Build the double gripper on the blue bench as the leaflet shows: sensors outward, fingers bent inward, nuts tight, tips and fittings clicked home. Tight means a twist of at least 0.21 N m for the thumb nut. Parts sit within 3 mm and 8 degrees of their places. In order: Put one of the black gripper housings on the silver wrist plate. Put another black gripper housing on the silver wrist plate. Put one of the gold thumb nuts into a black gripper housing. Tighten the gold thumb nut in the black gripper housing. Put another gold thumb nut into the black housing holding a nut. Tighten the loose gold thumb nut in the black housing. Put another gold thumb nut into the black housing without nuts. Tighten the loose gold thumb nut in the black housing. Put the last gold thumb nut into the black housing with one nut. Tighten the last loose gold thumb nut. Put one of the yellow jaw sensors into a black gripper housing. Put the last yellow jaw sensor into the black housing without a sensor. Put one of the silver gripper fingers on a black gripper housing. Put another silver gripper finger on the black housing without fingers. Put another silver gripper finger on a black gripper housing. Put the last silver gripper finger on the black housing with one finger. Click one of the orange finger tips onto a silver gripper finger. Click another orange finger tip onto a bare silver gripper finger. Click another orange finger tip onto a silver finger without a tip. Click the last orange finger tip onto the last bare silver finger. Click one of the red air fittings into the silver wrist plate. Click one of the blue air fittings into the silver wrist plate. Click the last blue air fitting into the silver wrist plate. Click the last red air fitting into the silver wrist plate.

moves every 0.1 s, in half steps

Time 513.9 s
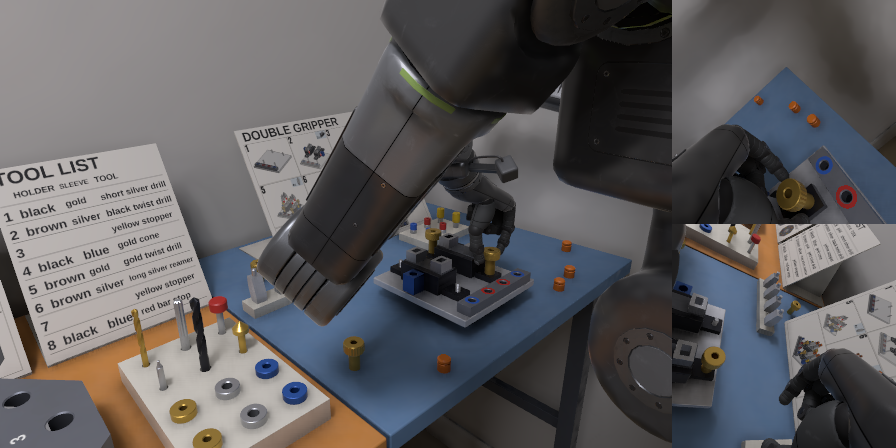C521 R548569479500600500403500477021t515522624i515573625m506544574r490540566l478539560e630533441 L559584432500600500417500445022t517479625i515428626m506457567r490459559l478460554e494552358

Lm500499506r500501505
Lm500500502r500501504l500500502
Lm500500502r500500502
Lm500500502r500500502l500500502
Lr500500502
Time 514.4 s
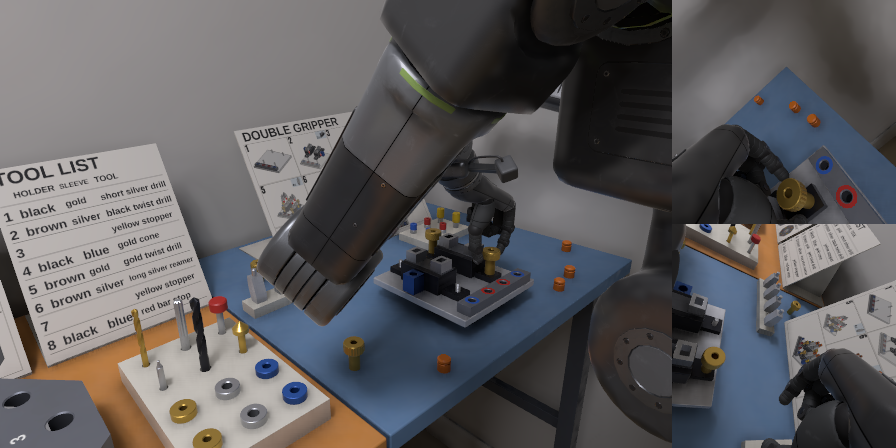C521 R548569479500600500403500477021t515522624i515573625m506544574r490540566l478539560e630533441 L559584432500600500417500445021t516479625i515428626m506457573r490460565l478460557e494552358

Ll500500502
L500490497t499501500i500499500
L500470497
L496448498500498500500l501500501
L488428502500496500500
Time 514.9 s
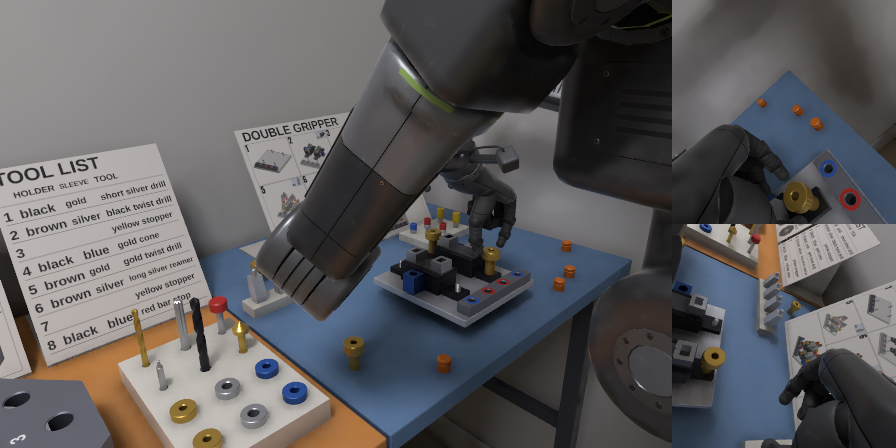C521 R548569479500600500403500477021t515522624i515573625m506544574r490540566l478539560e630533441 L559580432500600500417500444022t515479625i515427626m506457574r490460566l478460559e493551360

L468420506500490500500l501501501
L438416513500480500500
L407430520500470500500
L384452526500462500500
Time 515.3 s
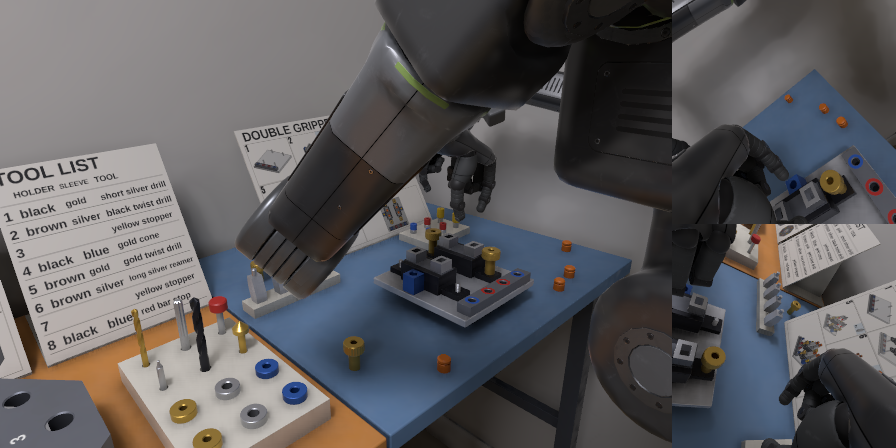C521 R548569479500600500403500477021t515522624i515573625m506544574r490540566l478539560e630533441 L548565434500600500424500435023t515479625i515426626m506457574r490460566l479461560e487545362

L374478527500458500500
L371496526500458500500
L370508528500456500500
L369516531500456500500
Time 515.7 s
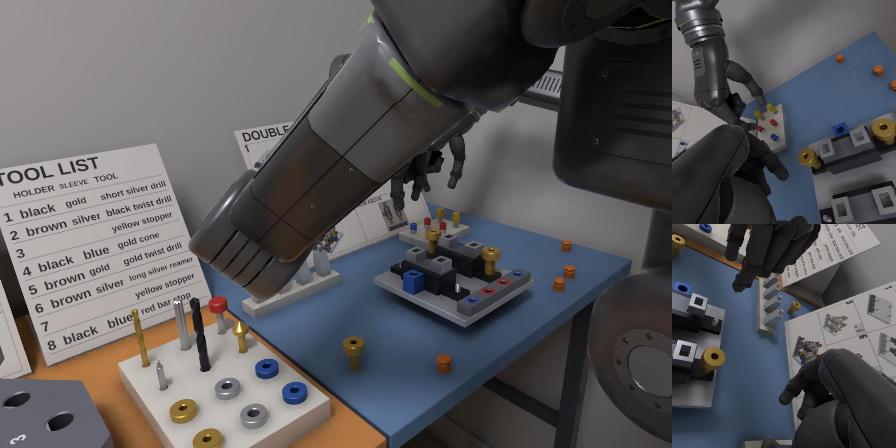C521 R548569479500600500403500477021t515522624i515573625m506544574r490540566l478539560e630533441 L524563440500600500446500416023t515479625i515426626m506457574r490460566l479461560e479543355

L371524529500456500500
L374530530501458502500
L374536530501458502500
L374540530501458502500
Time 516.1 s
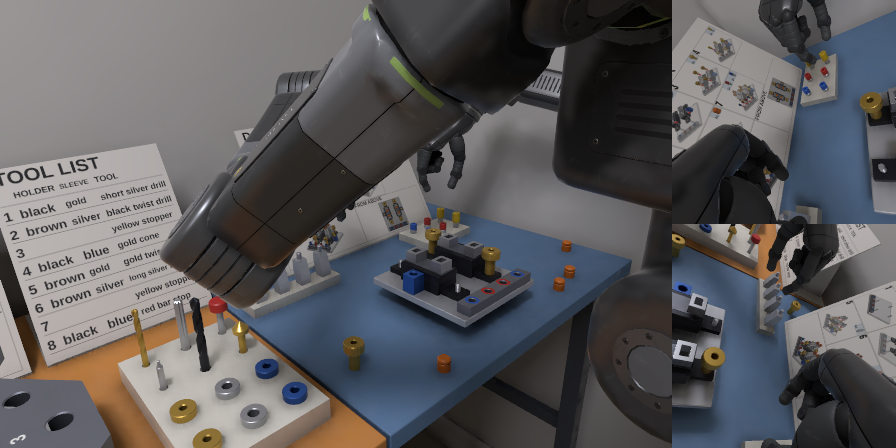C521 R548569479500600500403500477021t515522624i515573625m506544574r490540566l478539560e630533441 L498569446501600500472500404023t515479625i515426626m506457574r490460566l479461560e475542350

L378542528501460502500
L380546527501460502500
L384550526501460502500
L391554525501462502500
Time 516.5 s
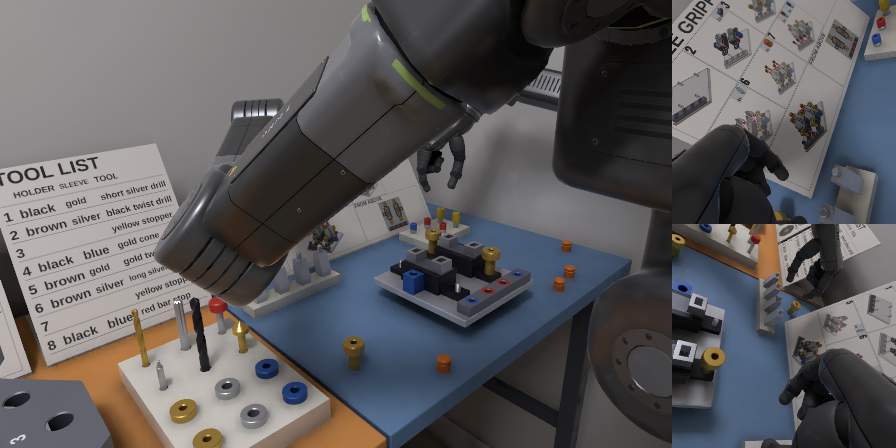C521 R548569479500600500403500477021t515522624i515573625m506544574r490540566l478539560e630533441 L474578452501600500499500400023t515479625i515426626m506457574r490460566l479461560e474541351

L410554523501468502500
L435552515501478502500
L464542509501486502500
L485530504
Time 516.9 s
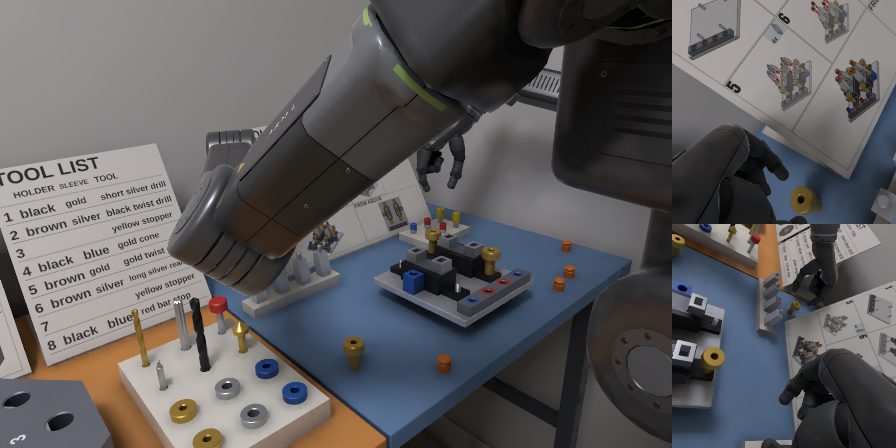C521 R547569479500600500403500477021t515522624i515573625m506544574r490540566l478539560e630533441 L460589455501600500516500401023t515479625i515426626m506457574r490460566l479461560e476541354

L497518503
L502508499
hold
hold
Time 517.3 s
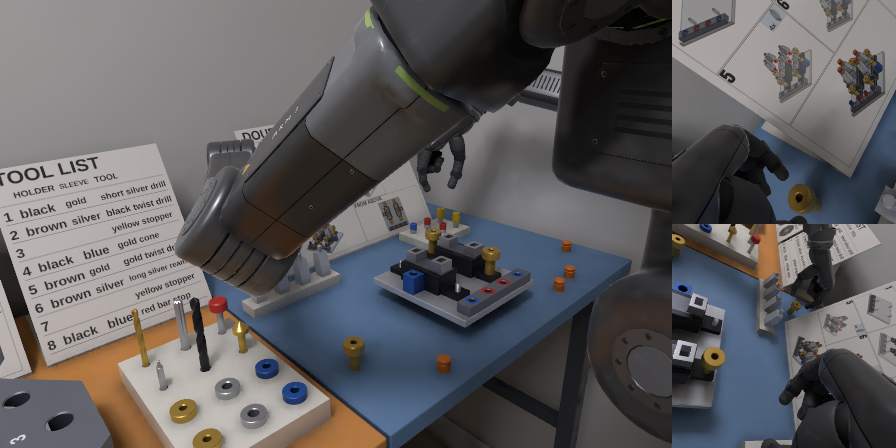C521 R548569479500600500403500477021t515522624i515573625m506544574r490540566l478539560e630533441 L459591456500600500517500401023t515479625i515426626m506457574r490460566l479461560e477541355

hold
hold
hold
L504498499
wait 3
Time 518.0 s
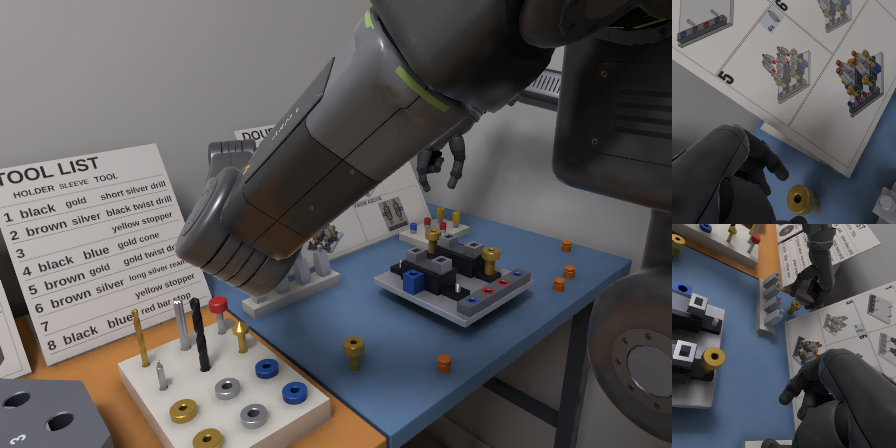C521 R548569479500600500403500477021t515522624i515573625m506544574r490540566l478539560e630533441 L460591456500600500517500401023t515479625i515426626m506457574r490460566l479461560e477541355

L501504502
L500512503
L500520503
L500520500498500501500
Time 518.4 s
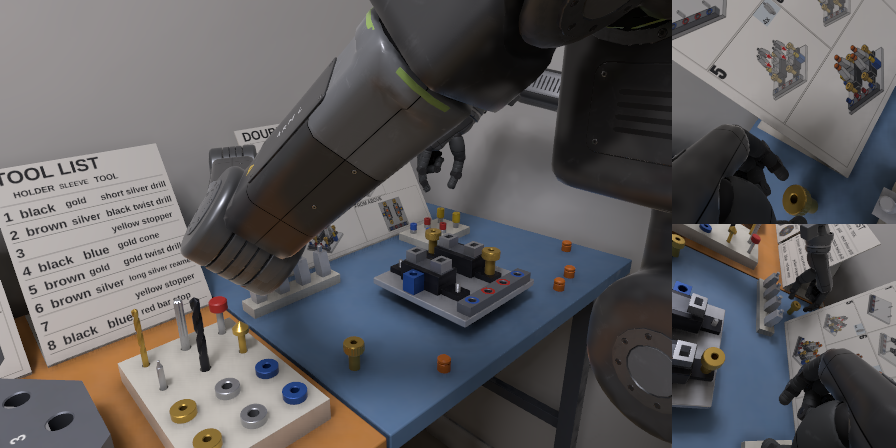C521 R548569479500600500403500477021t515522624i515573625m506544574r490540566l478539560e630533441 L459594456500600500517500401023t515479625i515426626m506457574r490460566l479461560e478542356

L502516499
L502510499
L502504499
hold
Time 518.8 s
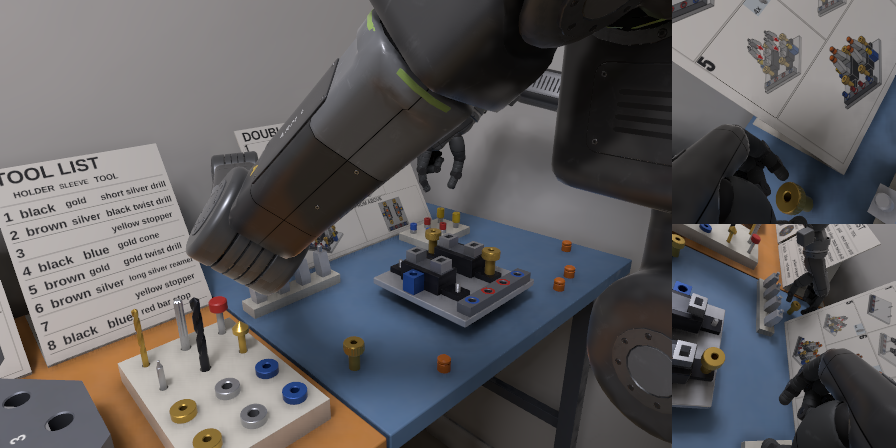C521 R548569479500600500403500477021t515522624i515573625m506544574r490540566l478539560e630533441 L460597456500600499517500401023t515479625i515426626m506457574r490460566l479461560e479542356

hold
Lt500494500i500506500
hold
Lt500495500i500506500
Lt500495500i500507500
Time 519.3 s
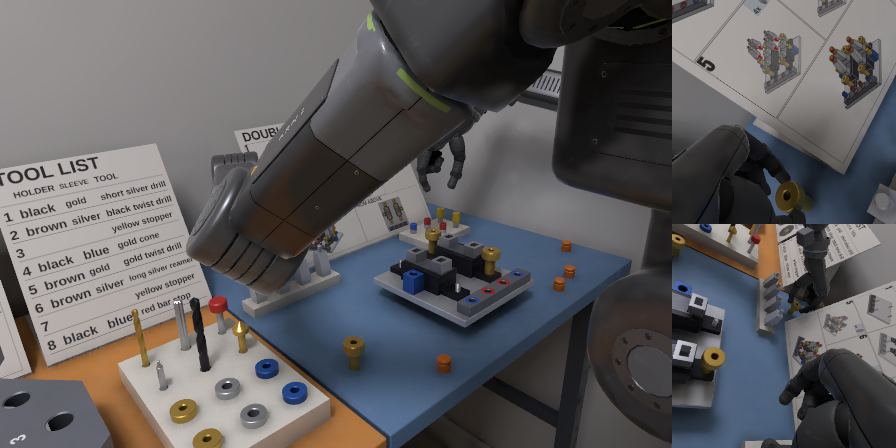C521 R548569479500600500403500477021t515522624i515573625m506544574r490540566l478539560e630533441 L460597456500600500517500401014t515474625i515432626m506457574r490460566l479461560e479542356

Lt500495500i500506500
Lt500497499i500504499
Lt501490497i501510497m500500499r500500498l500500498
Lt502484495i503516495m500500497r500500497
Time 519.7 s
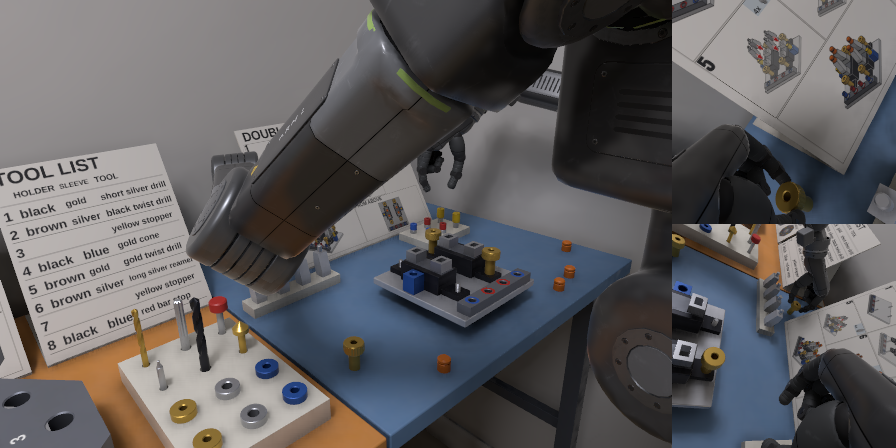C521 R548569479500600500403500477021t515522624i515573625m506544574r490540566l478539560e630533441 L460597456500600500517500401012t515473624i515435626m506457573r490460565l479461559e479542356

Lt502482494i503517494r500500497l501500497
Lt502481495i503518494m500500497r500500497
Lm500500497r500500497l501499497
Lm500500497r500500497
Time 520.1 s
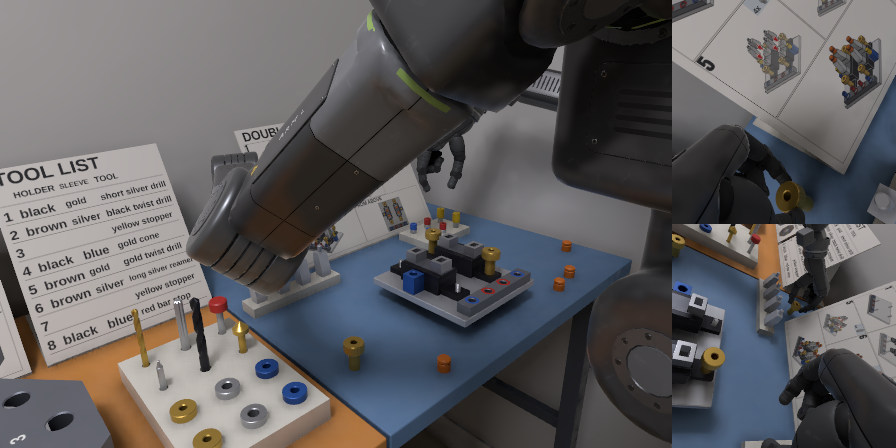C521 R548569479500600500403500477021t515522624i515573625m506544574r490540566l478539560e630533441 L460597456500600500517500401011t515472624i516435625m506457569r490460561l479460555e479542356

Lm500500497r500500497l500500498
L502494499m500500497r500500497l500500498
L500482497
L500466497m500500497r500499498l500499498
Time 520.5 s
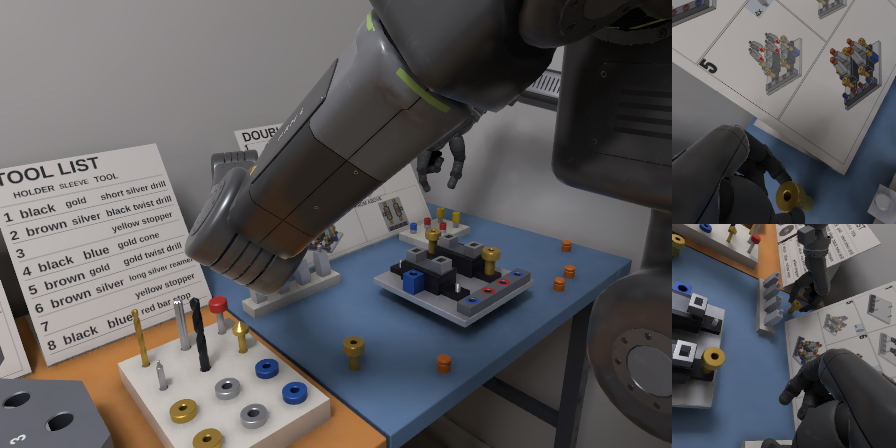C521 R548569479500600500403500477021t515522624i515573625m506544574r490540566l478539560e630533441 L460595456500600500517500401011t515472624i516435625m506457566r490460558l479460553e479542356

L506446498502502499500
L519430495500506500500
L547418487500514500500t502482495m500499499r499499499l500499499
L577414480500524500500
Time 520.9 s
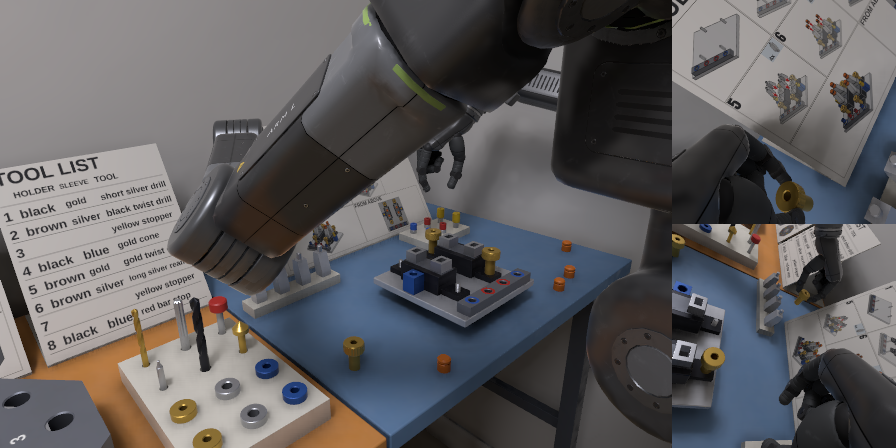C521 R547569479500600500403500477021t515522624i515573625m506544574r490540566l478539560e630533441 L465582455500600500511500401012t515472624i516435625m506456564r490459557l478459551e476541354

L602426472500532500500
L619440468499538498500m500499499r500498499
L630460465499540498500
L634474467499542498500
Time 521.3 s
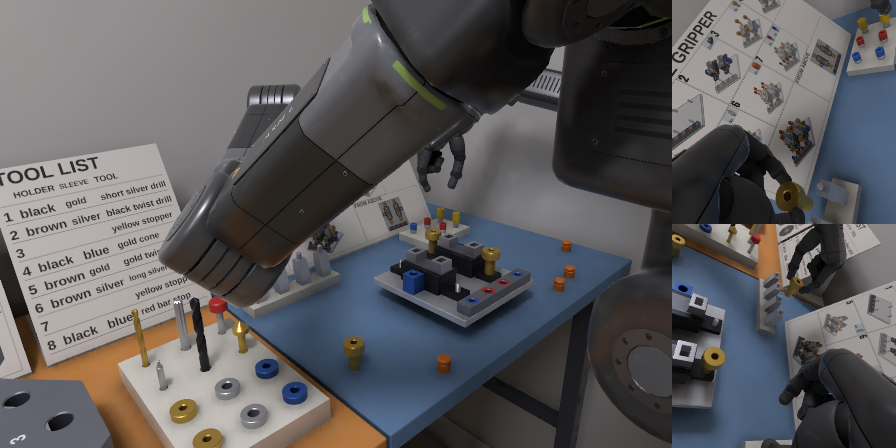C521 R548569479500600500403500477021t515522624i515573625m506544574r490540566l478539560e630533441 L488571449499600500487500401012t515472624i516435625m506455563r490457556l478459551e475542351

L637486467499542498500
L634496467499542498500
L632506465499542498500
L622516469500538500500
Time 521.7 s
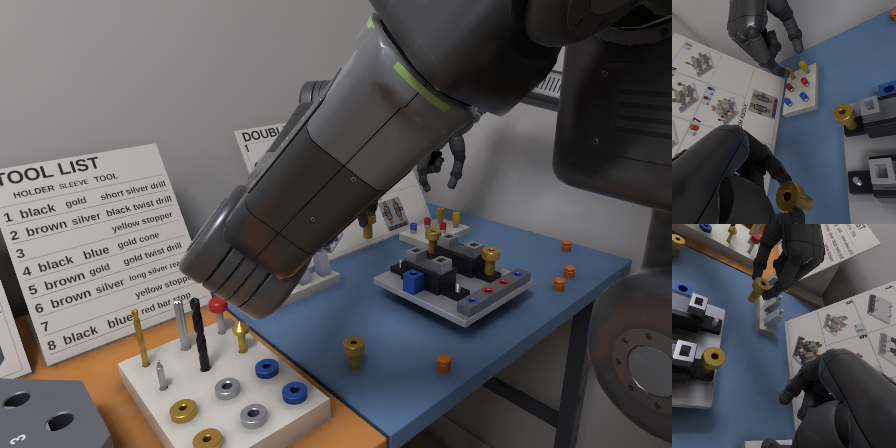C521 R548569479500600500403500477021t515522624i515573625m506544574r490540566l478539560e630533441 L510571444500600500463500407012t515472624i516435625m506455562r490457556l478459551e479545351

L592528476500528500500
L560534484500518500500
L529532491499510498500
L512524495
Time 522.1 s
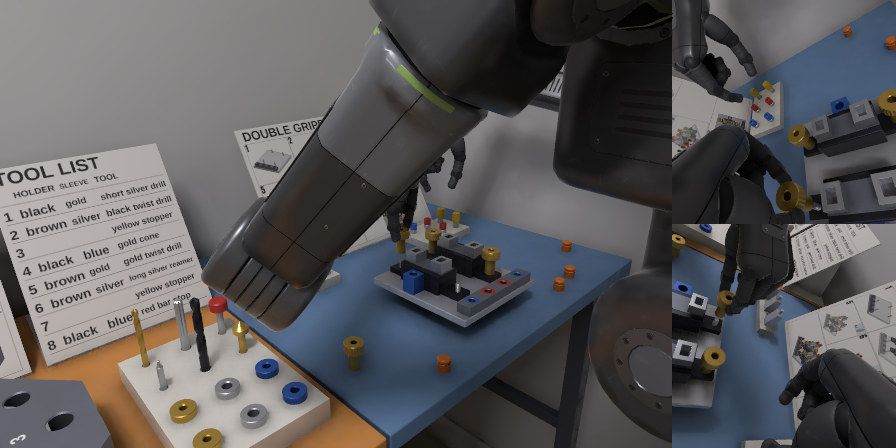C521 R548569479500600500403500477021t515522624i515573625m506544574r490540566l478539560e630533441 L524577441499600500450500414012t515472624i516435625m506455562r490457556l478459551e483548351

L500512497
hold
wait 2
L502498499
L502502499503500500500
